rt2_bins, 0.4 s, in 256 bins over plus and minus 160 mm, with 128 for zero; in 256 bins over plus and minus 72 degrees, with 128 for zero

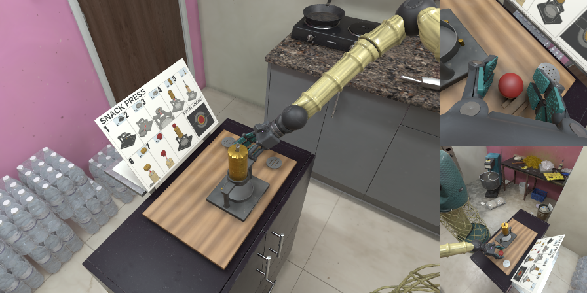R 753 -400 68, 73 22 -65, 29 -96 0, 67. Camera 612 356 901, 20 -66 -72, -97 -23 -5

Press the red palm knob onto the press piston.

0 128 128 128 128 128 128 192
